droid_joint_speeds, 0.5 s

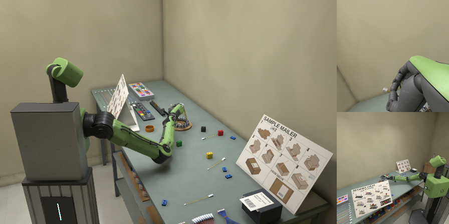R joints 16 49 83 -13 112, 658 -494 137, 92 32 -22, 38 -86 35, 0, tips 18 39 106, 20 51 108, 6 44 70, -10 41 62. Torso joints 558. Base. Camera -1167 -470 913, 91 0 -41, 0 -100 -1

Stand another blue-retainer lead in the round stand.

[-0.01, 0.00, -0.07, 0.21, -0.21, 1.00, 0.000, 0.000, 0.000, 0.000, 0.000, 0.000, 0.000, 0.000, 0.000, 0.000, 0.000, 0.000, 0.000, 0.000, 0.000, 0.000]
